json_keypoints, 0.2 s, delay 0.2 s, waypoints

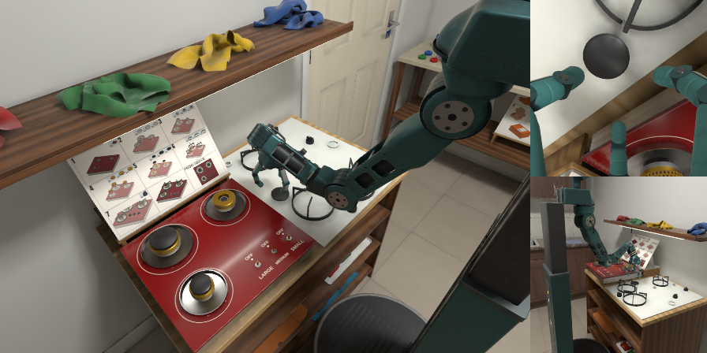R 515 32 95, 1 1 -100, -30 96 0, 77, tips 0 -47 153, 41 24 153, -40 23 153. Base. Camera -42 585 834, 55 -50 -67, -71 -70 -6
{"arm": {"points": [513.8, 31.7, 215.4, 529.3, -14.2, 95.3, 500.4, 78.8, 95.6], "thumb": [0.0, -47.2, 152.6], "index": [40.8, 23.6, 152.6], "middle": [-40.4, 23.3, 152.8]}, "base": [0.0, 0.0, 0.000]}

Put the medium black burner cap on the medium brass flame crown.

{"arm": {"points": [517.7, 2.0, 189.4, 530.5, -44.9, 69.3, 507.3, 50.1, 69.6], "thumb": [0.0, -47.0, 152.7], "index": [41.3, 23.4, 152.6], "middle": [-40.9, 23.2, 152.9]}, "base": [0.4, 0.0, 0.001]}
